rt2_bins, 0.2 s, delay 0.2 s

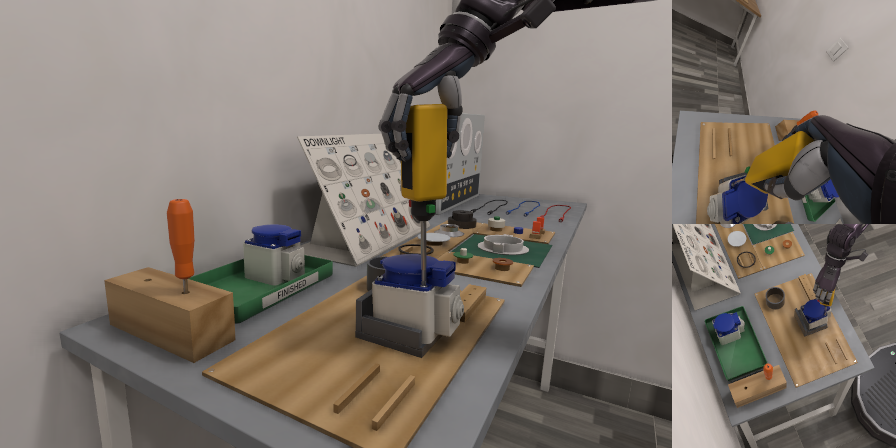R 312 -368 256, -4 -3 -100, 89 45 -5, 38, tips 12 14 105, 18 63 105, 3 66 106, -11 65 103, -23 60 92. Base. Camera 268 138 283, 28 -93 -23, -96 -29 0

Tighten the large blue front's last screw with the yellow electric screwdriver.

0 129 128 131 128 128 128 185 128 128 128 128 128 128 128 128 128 128 128 128 128 128 128 128 128 128
